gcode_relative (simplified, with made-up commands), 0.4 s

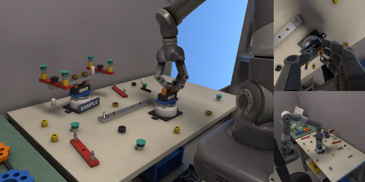R 451 -136 124, -9 -11 -99, -63 -76 15, 17, tips 0 -18 175, 30 15 176, 0 23 178, -30 14 176. Base. Camera -74 634 428, 64 -68 -34, -71 -70 6

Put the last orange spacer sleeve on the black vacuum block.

G91 G1 X2.7 Y3.5 Z26.0 A0.3 B0.0 C0.5 S54.8
M100 (thumb) 0.0 -19.8 0.1
M100 (index) 0.0 16.4 2.0
M100 (middle) 0.0 11.1 0.3
M100 (ring) 0.0 17.1 2.1
